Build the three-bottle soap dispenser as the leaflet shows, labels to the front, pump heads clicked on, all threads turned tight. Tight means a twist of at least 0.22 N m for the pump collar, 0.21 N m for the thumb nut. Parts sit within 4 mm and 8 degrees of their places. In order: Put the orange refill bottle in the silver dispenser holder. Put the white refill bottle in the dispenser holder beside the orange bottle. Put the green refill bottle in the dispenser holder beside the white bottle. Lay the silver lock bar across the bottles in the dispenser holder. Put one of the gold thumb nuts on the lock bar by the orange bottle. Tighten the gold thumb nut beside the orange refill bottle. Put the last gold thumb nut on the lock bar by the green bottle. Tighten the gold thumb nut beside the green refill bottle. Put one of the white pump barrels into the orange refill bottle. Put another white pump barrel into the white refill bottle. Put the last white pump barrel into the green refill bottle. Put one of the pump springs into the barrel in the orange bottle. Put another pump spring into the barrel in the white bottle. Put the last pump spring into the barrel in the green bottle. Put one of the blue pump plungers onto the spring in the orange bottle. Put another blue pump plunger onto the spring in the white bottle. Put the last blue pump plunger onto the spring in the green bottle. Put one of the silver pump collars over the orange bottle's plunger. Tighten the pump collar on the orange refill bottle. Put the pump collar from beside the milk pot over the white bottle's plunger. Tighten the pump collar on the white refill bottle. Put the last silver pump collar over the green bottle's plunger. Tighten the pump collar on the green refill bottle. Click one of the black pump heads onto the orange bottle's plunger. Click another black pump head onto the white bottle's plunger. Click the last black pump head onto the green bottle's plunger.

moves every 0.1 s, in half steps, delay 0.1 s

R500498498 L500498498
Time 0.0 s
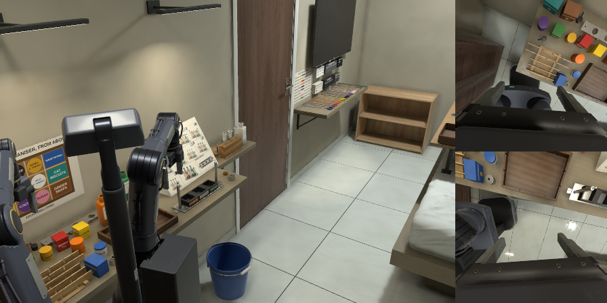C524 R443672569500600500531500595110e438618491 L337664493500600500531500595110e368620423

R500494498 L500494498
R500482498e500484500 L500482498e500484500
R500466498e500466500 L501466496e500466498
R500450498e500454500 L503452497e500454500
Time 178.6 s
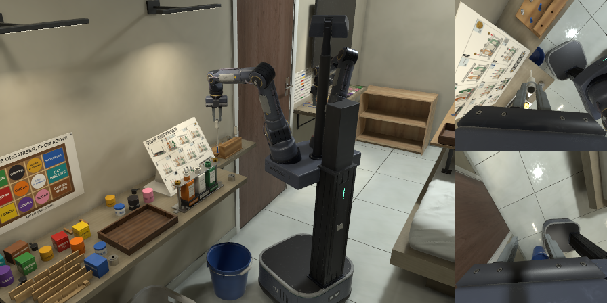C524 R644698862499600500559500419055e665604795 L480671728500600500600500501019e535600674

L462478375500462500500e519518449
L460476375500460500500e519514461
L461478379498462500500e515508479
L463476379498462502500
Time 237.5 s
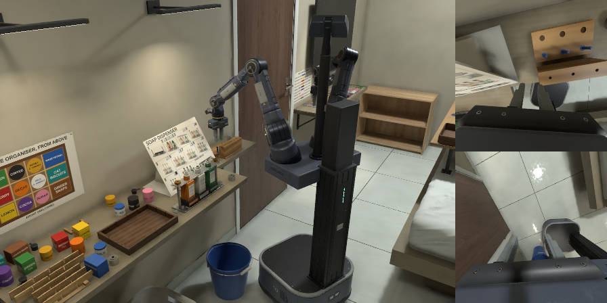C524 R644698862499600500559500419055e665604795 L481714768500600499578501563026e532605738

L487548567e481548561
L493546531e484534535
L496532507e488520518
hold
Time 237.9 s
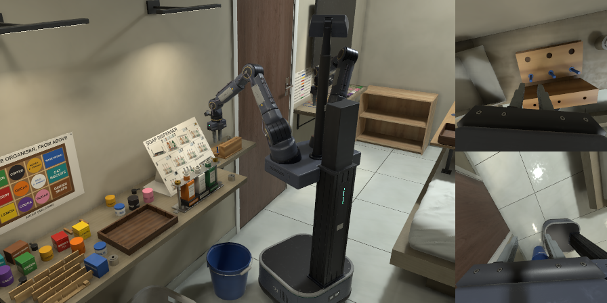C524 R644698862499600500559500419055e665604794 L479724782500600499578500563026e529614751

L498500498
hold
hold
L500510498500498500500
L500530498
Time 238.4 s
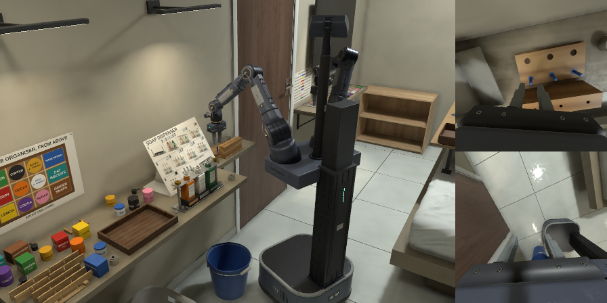C524 R644698862499600500559500419055e665604794 L478726783500600500578500563026e528615751

L501546496
L499550496500500498474
L501536496
L500516498
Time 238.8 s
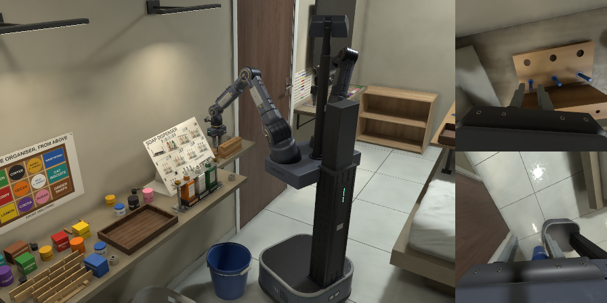C524 R644698862499600500559500419055e665604795 L478734782500600500578500563026e525619754

hold
hold
hold
hold
L500488498
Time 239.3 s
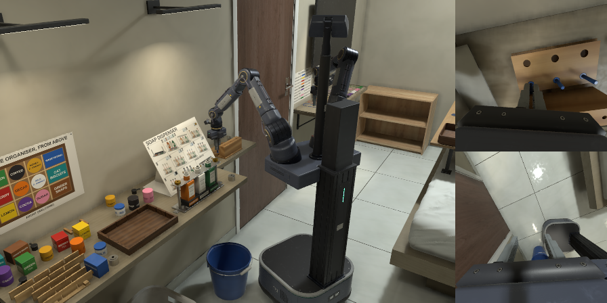C524 R644698862499600500559500419055e665604794 L478736782501600500577499563006e524620755

L500470498
L500442498
L500420498
L499408494
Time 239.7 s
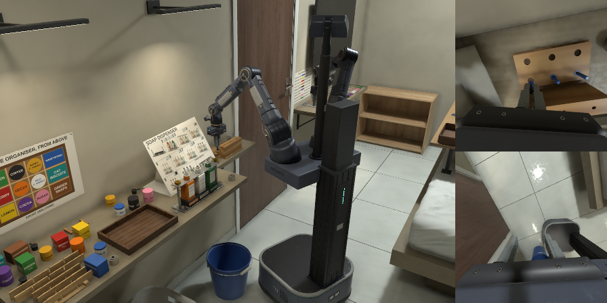C524 R644698862499600500559500419055e665604794 L478728782500600500577499563006e526617753

L499406487e530460464
L499420459500498500500
L499436420
L498456389500496500500
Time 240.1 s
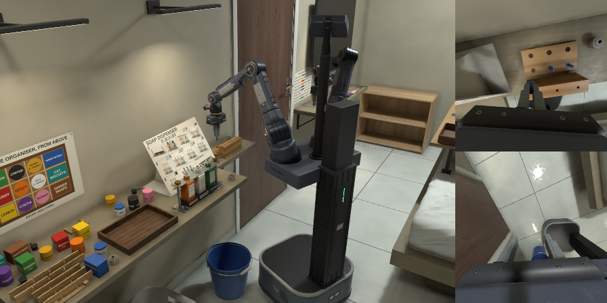C524 R644698862499600500559500419055e665604794 L478711777500600501577500564006e532608744

L495468372
L494476370498496500500
L492478367498494500500
L485478370498490500500e504480415
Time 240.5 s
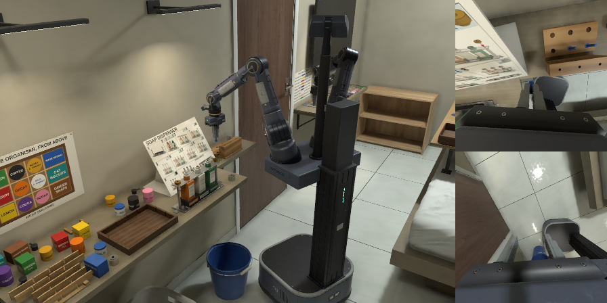C524 R644698862499600500559500419055e665604795 L477704752500600501575499566006e533599725

L477476372500486500500e501486422
L468476374500482500500e497492428
L462476373498480500500
L461476371498478500500
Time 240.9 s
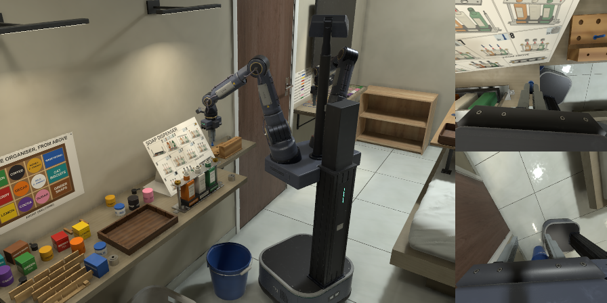C524 R644698862499600500559500419055e665604795 L472700726500600501568499573006e533596707

L460474375498478500500
L462476375500478502500
L462476375498478502500
L462476375498480500500
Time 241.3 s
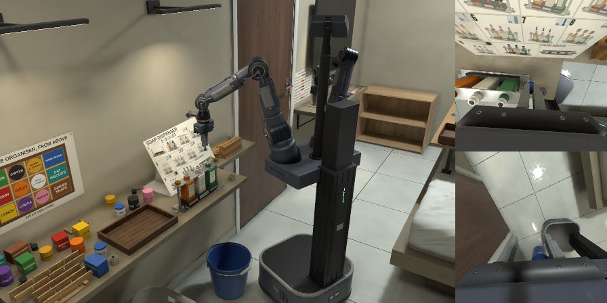C524 R644698862499600500559500419055e665604795 L464695700500600501556499583006e532596697

L459474377500480500500
L460474373500478500500
L462476375500478500500
L462476373500478500500
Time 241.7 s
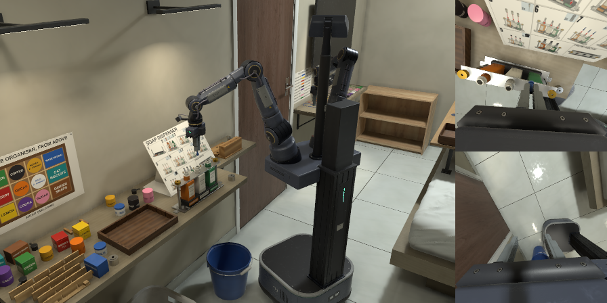C524 R644698862499600500559500419055e665604795 L456689675501600501542499591006e524599701

L462478375500478502500
L466492382498480502500
L471514398498482502500
L480534430500488502500
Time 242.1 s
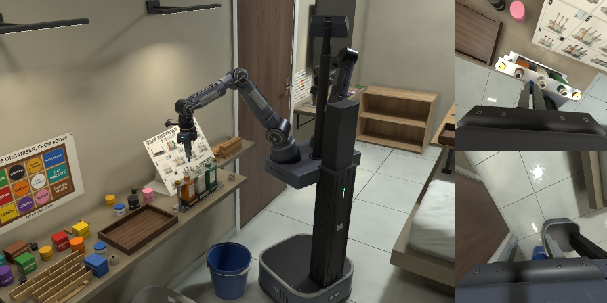C524 R644698862499600500559500419055e665604795 L448687651501600500529499596006e508609700

L491542465e465532492
L500532490
L504514499498498500500
hold
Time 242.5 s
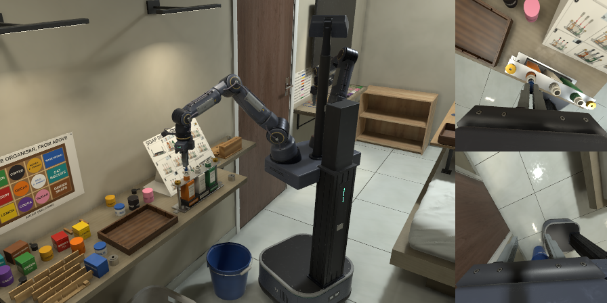C524 R644698862500600500559500419055e665604795 L446694644500600501525500597006e499616698

hold
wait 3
L504498499
hold
hold
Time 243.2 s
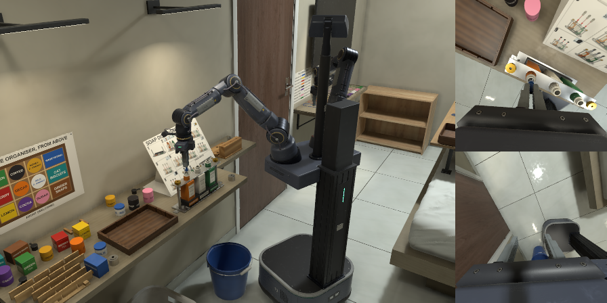C524 R644698862500600500559500419055e665604795 L447694644500600500525500597006e499616698

hold
L500502500
L498506500502500502500
L498508498
L500510498
L502510498
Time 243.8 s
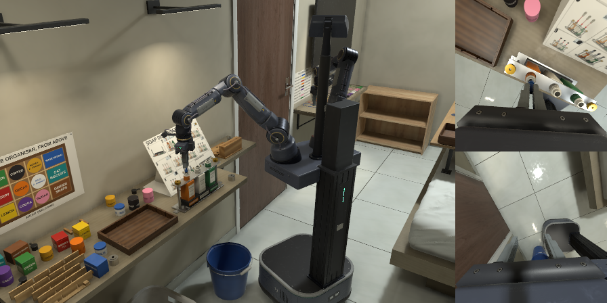C524 R644698862500600500559500419055e665604795 L446695644500600500525500597006e499616698

L502510500
L502510498
L502512498
L502512498
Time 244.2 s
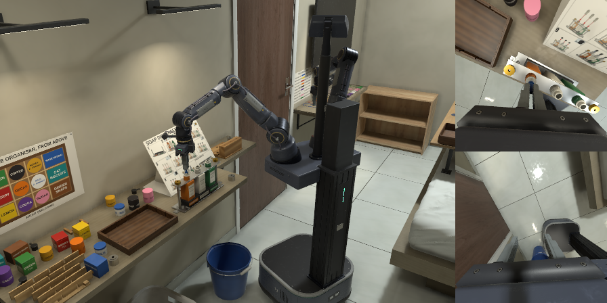C524 R644698862500600500559500419055e665604795 L446697644499600500525500597006e499617698

L502510498
L502508498
L502504498
hold
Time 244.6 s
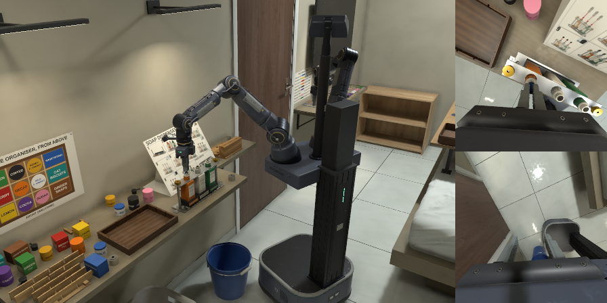C524 R644698862500600500559500419055e665604795 L446700644499600501525500597006e498618698

hold
L502500498500500500513
hold
hold
hold
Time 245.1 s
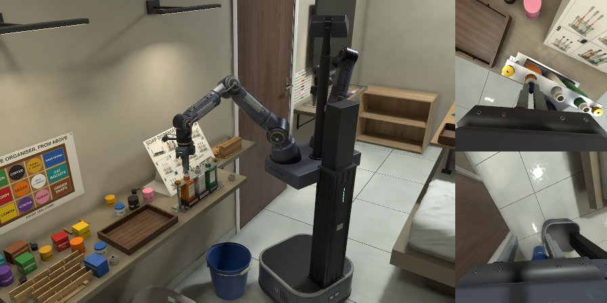C524 R644698862500600500559500419055e665604795 L446700644500600500525500597016e498618698

hold
hold
L500494500
L500476500
L503454503500502500506
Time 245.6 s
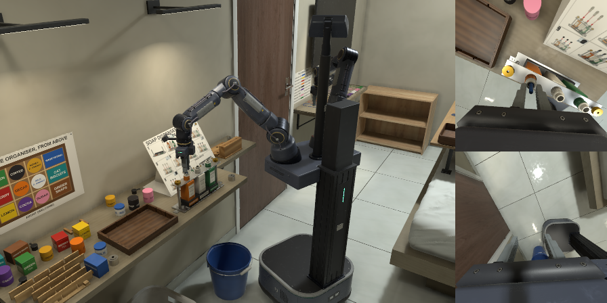C524 R644698862500600500559500419055e665604795 L446699644500600500525500597019e498618698

L509432516
L514430540500504500500
L523452581500510500500e563448528
L533478614500514500500e581442530
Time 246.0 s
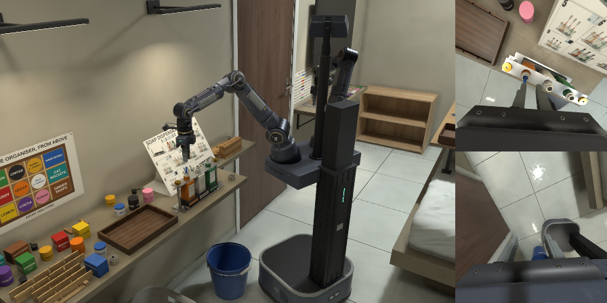C524 R644698862500600500559500419055e665604795 L448687650499600500527500596023e504612699

L537496629500516500500e588444517
L539500631500516500500e589450497
L539500631500516498500e580460481
L539500633500518498500e568472470
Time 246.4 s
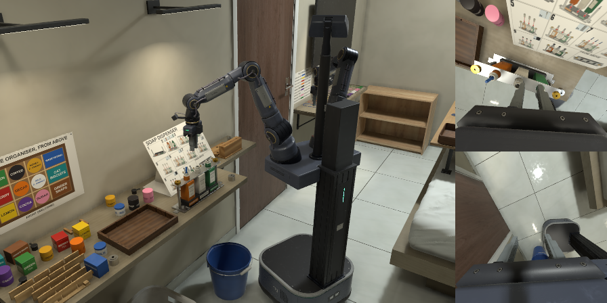C524 R644698862500600500559500419055e665604795 L455686676499600500537501593025e521600702

L539500631502518498500e552482468
L537500631502518500500
L537500629500516500500
L537500631500516500500
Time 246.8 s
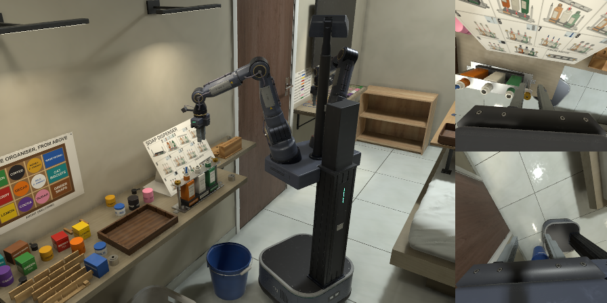C524 R644698862500600500559500419055e665604795 L462686703499600500548500588025e533596696

L539500633502516500500
L539500631502516498500e515496563
L537502629500516498500
L535502628500516500500
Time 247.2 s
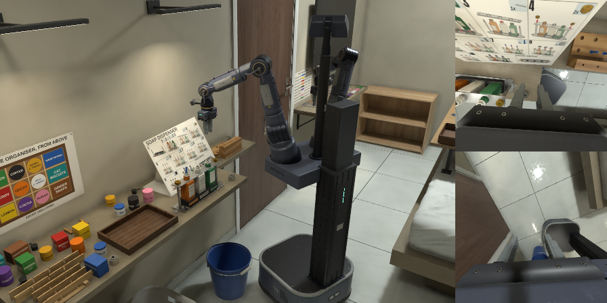C524 R644698862500600500559500419055e665604795 L470687730500600500558500582025e536595704

L537500629502516500500
L538500627502516500500
L537500631502516498500
L535502628502516498500e513520581
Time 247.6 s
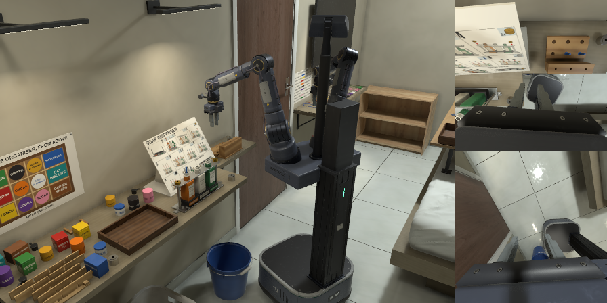C524 R644698862499600500559500419055e665604795 L477687757499600499567501575025e539596719

L535502630502516500500e515526583
L536504625502516500500e514530579
L533516614502516500500
L526534596502512500500
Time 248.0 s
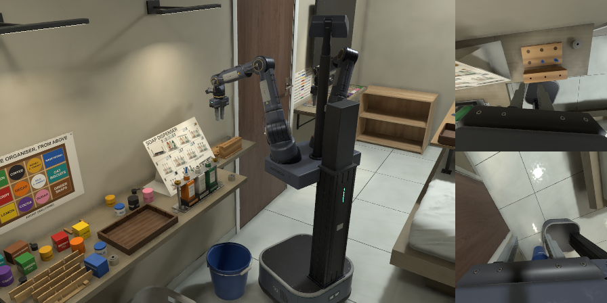C524 R644698862499600500559500419055e665604795 L484688784500600500575500567025e542601736

L516562559500508500500
L505584524
L500596502
L499596496
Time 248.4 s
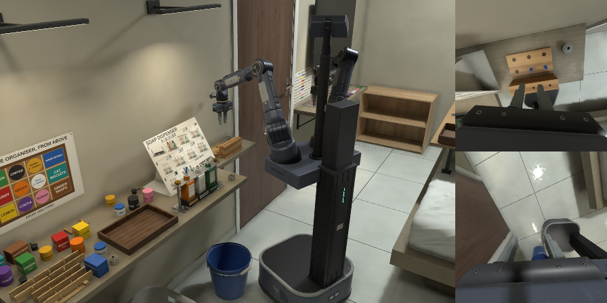C524 R644698862499600500559500419055e665604794 L487702795500600499578501563025e541608748

L499594496
L499588496e484536537
L500572498e487532532
L501552496502500500500e489524522
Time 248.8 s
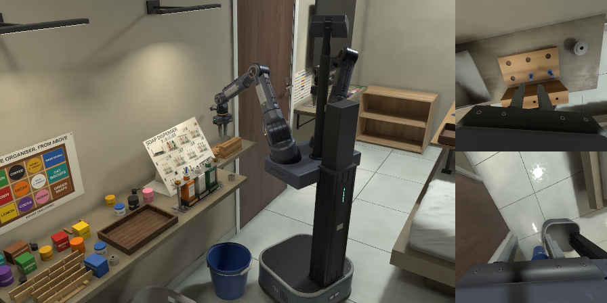C524 R644698862499600500559500419055e665604794 L487721795500600500578501563025e537614755

L498524498
L498506498
hold
hold
hold
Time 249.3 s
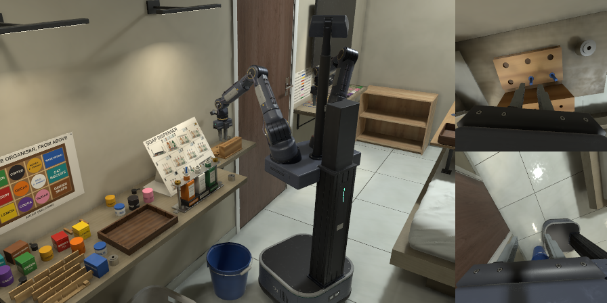C524 R644698862499600500559500419055e665604794 L487726795500600500578500563025e536618758

hold
L498498498
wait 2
L499518496
L501538496
L501550494
L501546496498498498475
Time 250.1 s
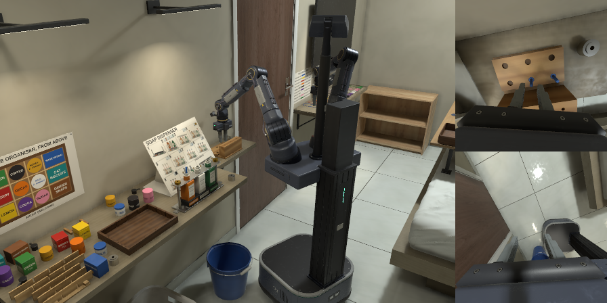C524 R645698862499600500559500419055e665604794 L487729795500600500578500563025e535619759

L501530496
L501512496500500500500
hold
hold
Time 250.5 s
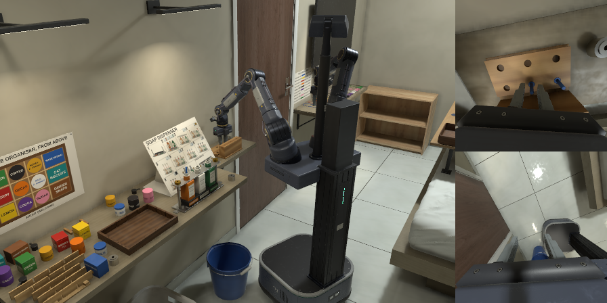C524 R644698862499600500559500419055e665604794 L487736794500600499577500563023e533623762

hold
L500494500
L500478500
L500458498
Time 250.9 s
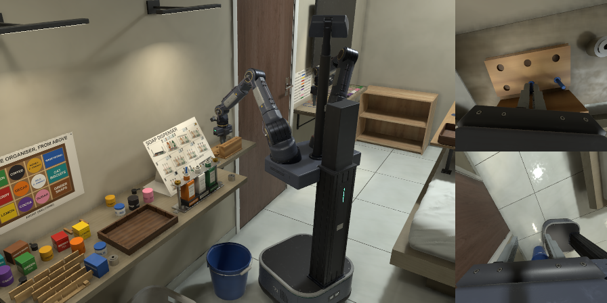C524 R644698862499600500559500419055e665604794 L487736794500600500578500563006e533622761

L498432498
L499416494
L497406487500498500500e524458464
L494412470500496500500e521458460
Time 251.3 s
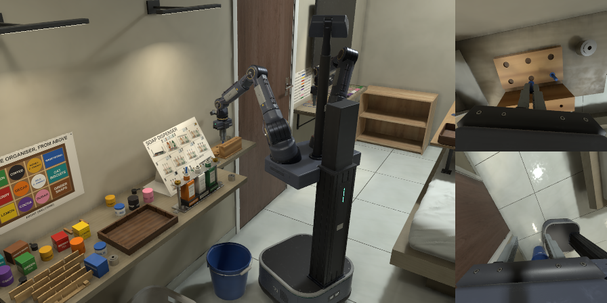C524 R644698862499600500559500419055e665604794 L487723794500600500578500563006e536616756

L486430432500490500500e510456445
L478454395500486500500e498456434
L470466373500482500500
L471470369498482500500
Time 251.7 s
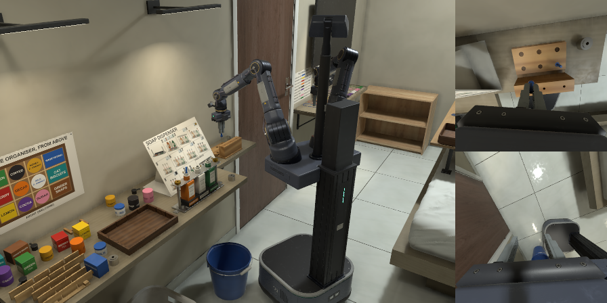C524 R645698862499600500559500419055e665604795 L484709782500600500573500568006e538607745

L473474369498482500500
L472474367500482500500
L470476367500482500500
L470476365498482500500e493482427
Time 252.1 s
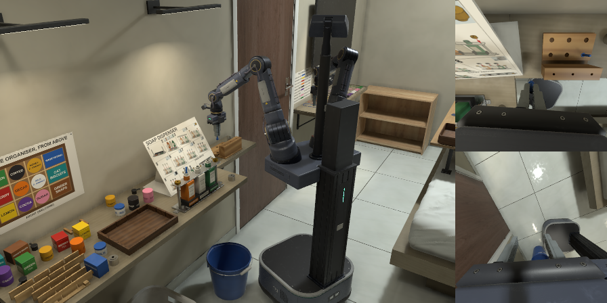C524 R644698862499600500559500419055e665604795 L479703756500600501564500577006e537599728

L471476369498482500500e496486432
L472474367498482500500e497488428
L472474367500482500500e495492427
L471474369500482500500e497496430
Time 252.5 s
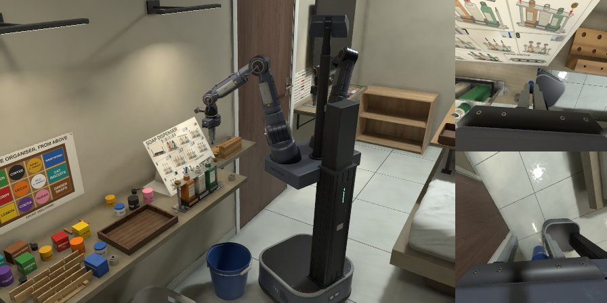C524 R644698862499600500559500419055e665604795 L473698728500600500554500584006e535596712

L471474371498482500500
L471474369498482500500
L471474369498482502500e493504458
L472474367500480502500e485506482
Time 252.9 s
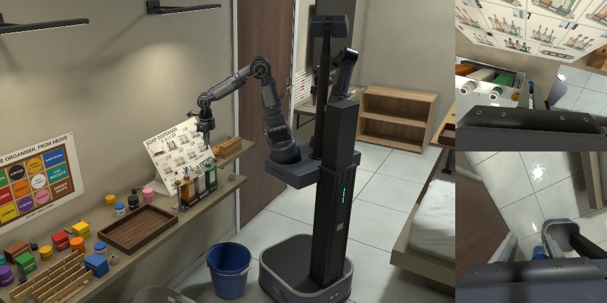C524 R644698862499600500559500419055e665604795 L467693702501600501543499590006e534596698

L475474372498482500500e471508520
L473476378498482500500e450516551
L475488388500484500500e431526555
L476504394500486502500e423534532
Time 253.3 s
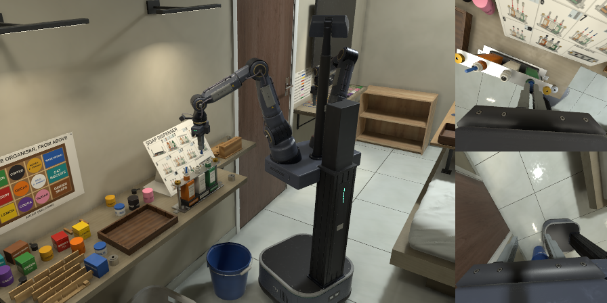C524 R644698862499600500559500419055e665604795 L462688676501600500531500595006e529597699

L483522419500490502500e439530505
L493536458e462520496
L501530486e482510498
L503514497500498500500e494504501
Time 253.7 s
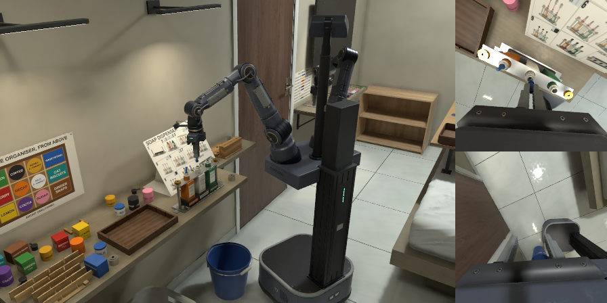C524 R644698862499600500559500419055e665604795 L458692660500600500524500597006e516603703

hold
L502498498
hold
hold
hold
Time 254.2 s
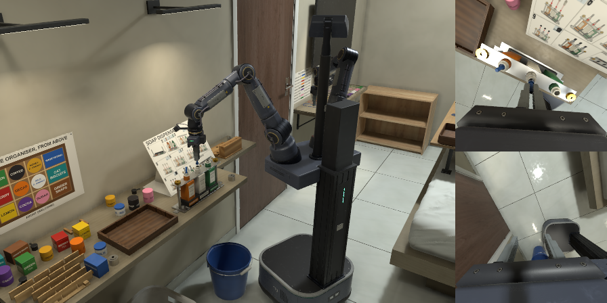C524 R644698862500600500559500419055e665604795 L458694660500600500523500597006e515604703

L504500501
hold
L502498498
hold
hold
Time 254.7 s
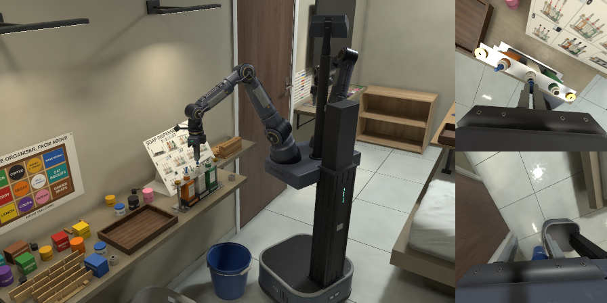C524 R644698862500600500559500419055e665604795 L458694660500600500523500597006e515604703

L500500498
L500504498
L500508500498500502500
L500510500
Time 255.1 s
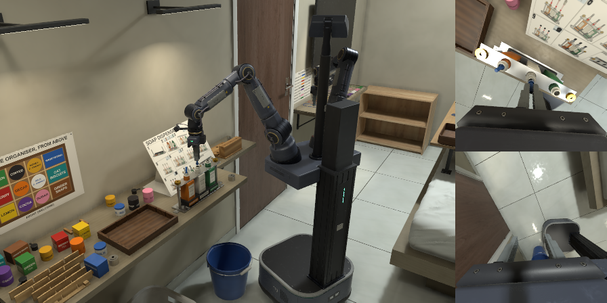C524 R644698862500600500559500419055e665604795 L458694660500600500523500597006e515604703

L500510498
L503512497
L502512498
L502512498
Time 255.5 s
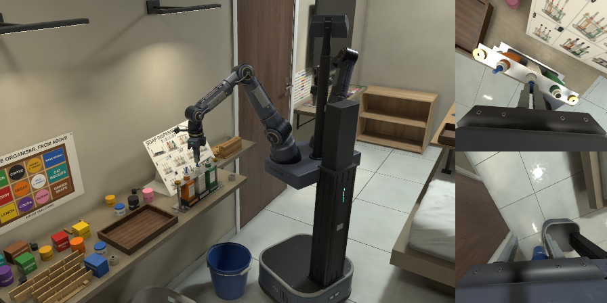C524 R644698862500600500559500419055e665604795 L458697660500600499523501597006e514604703

L500512498
L502512498
L502510498
L502506498
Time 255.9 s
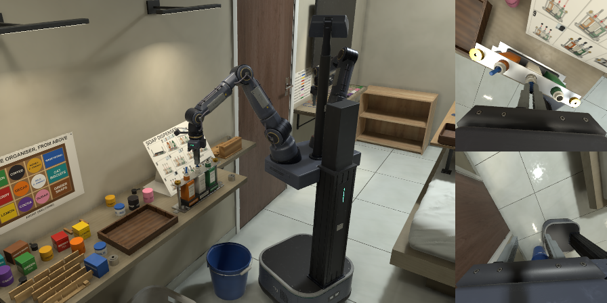C524 R644698862500600500559500419055e665604795 L458700660500600499523501597006e513605704

hold
hold
L500500498500500500513
hold
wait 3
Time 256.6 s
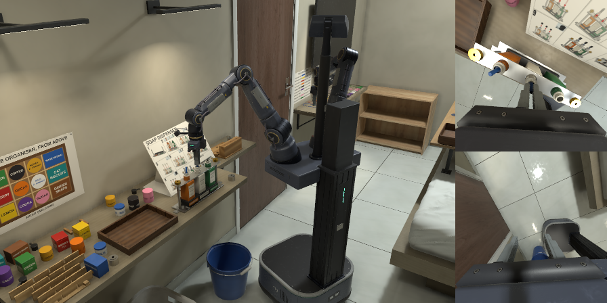C524 R644698862500600500559500419055e665604795 L458700660500600499523501597011e512606704

hold
L502492498
L502474498
L503452503500502500506
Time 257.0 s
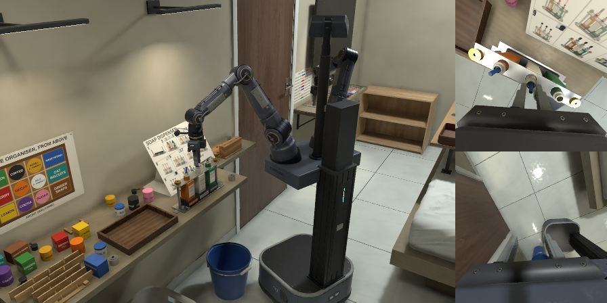C524 R644698862500600500559500419055e665604795 L458699660500600499523501597019e513605704

L506432518
L513432542502506500500
L524456579502510498500e591462428
L532484607500514498500
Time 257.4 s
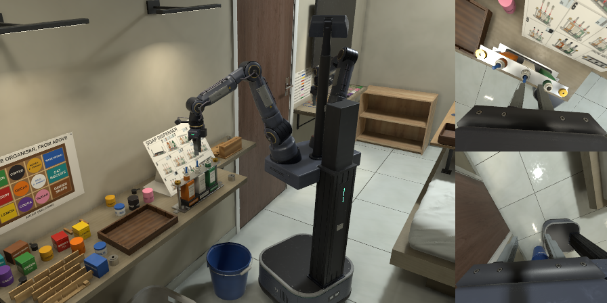C524 R644698862500600500559500419055e665604795 L459687666500600500526501597025e522600701

L533498622500516500500e569496380
L532502624500518500500e535508424
L534500626500516500500
L535500630500516500500
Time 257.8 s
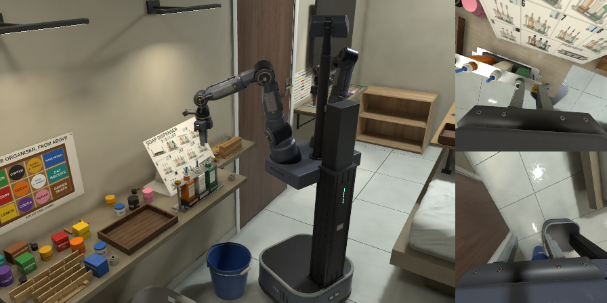C524 R644698861500600500559500419055e665604795 L466686692500600499537501593025e537598680

L536502627500516500500
L536502625500518498500
L536502625502518498500
L535502628502516500500
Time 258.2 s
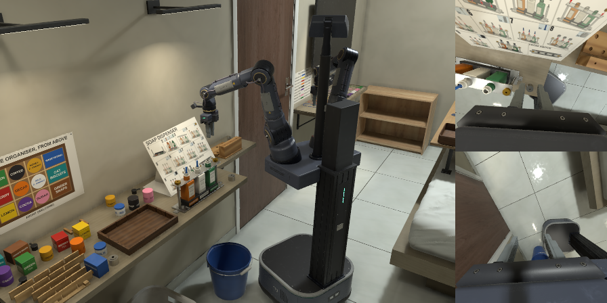C524 R644698862500600500559500419055e665604795 L473687718500600499548501588025e536598681

L534502626502516500500
L534502626500516498500
L535502628500516498500
L535502628502516500500
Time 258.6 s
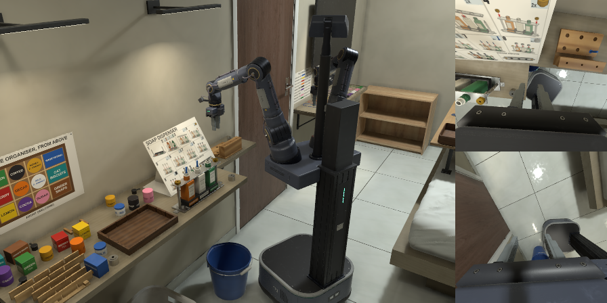C524 R644698862500600500559500419055e665604795 L479687744500600499557501582025e532596694

L535500628502518500500
L533500622502518500500
L534502626502518500500
L532502624502516500500e507518598
